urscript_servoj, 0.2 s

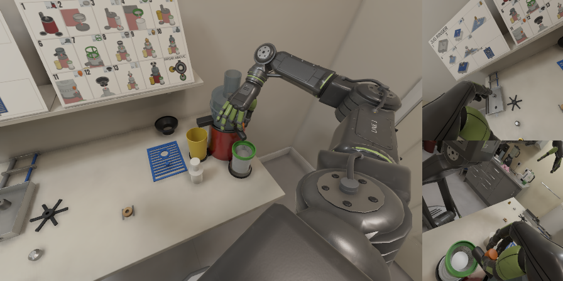R joints 70 81 -64 83 128 -99 -88, 361 -425 219, -6 8 -100, -9 99 8, 10, tips 21 37 123, 23 62 124, 2 60 121, -13 115 118, -34 118 91. L joints 124 54 -83 118 91 -95 64, 412 195 423, 0 0 -100, -100 0 0, 96, tips 15 12 123, 21 -106 124, 4 -106 125, -13 -107 122, -28 -104 102. Torso joints 415. Base. Head -40 46. Camera 81 -51 606, 54 -45 -72, -64 -77 0
servoj([1.2171, 1.4135, -1.1232, 1.4515, 2.2381, -1.7306, -1.5273]) # right
rq_move(229) # right
set_thumb([0.021, 0.037, 0.123]) # right
set_index([0.023, 0.062, 0.124]) # right
set_middle([0.002, 0.060, 0.121]) # right
set_ring([-0.013, 0.115, 0.118]) # right
set_little([-0.034, 0.118, 0.091]) # right
servoj([2.1615, 0.9365, -1.4410, 2.0556, 1.5817, -1.6590, 1.1131]) # left
rq_move(0) # left
set_thumb([0.015, 0.012, 0.123]) # left
set_index([0.021, -0.106, 0.124]) # left
set_middle([0.004, -0.106, 0.125]) # left
set_ring([-0.013, -0.107, 0.122]) # left
set_little([-0.028, -0.104, 0.102]) # left
set_torso([0.415])
set_base([0.000, 0.000, 0.0000])
set_head([-0.6979, 0.7981])

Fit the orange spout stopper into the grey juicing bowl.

servoj([1.2068, 1.4079, -1.1288, 1.4480, 2.2299, -1.7225, -1.5314]) # right
rq_move(255) # right
set_thumb([0.020, 0.066, 0.109]) # right
set_index([0.021, 0.046, 0.118]) # right
set_middle([0.004, 0.049, 0.115]) # right
servoj([2.1611, 0.9325, -1.4417, 2.0512, 1.5811, -1.6593, 1.1121]) # left
set_base([0.000, 0.000, 0.0004])
